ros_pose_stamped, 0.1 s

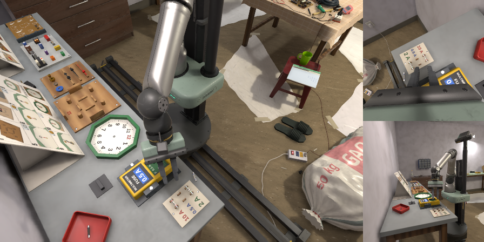R 452 466 85, 22 46 -86, 90 -44 0, 21. Camera 598 686 697, -40 -45 -80, -73 68 -2
pose: {position: {x: 0.4524, y: 0.4660, z: 0.0852}, orientation: {x: -0.818, y: -0.513, z: -0.222, w: 0.140}}
gripper: {position: 0.0209}

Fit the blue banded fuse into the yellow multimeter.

pose: {position: {x: 0.4044, y: 0.4794, z: 0.0833}, orientation: {x: -0.817, y: -0.516, z: -0.217, w: 0.140}}
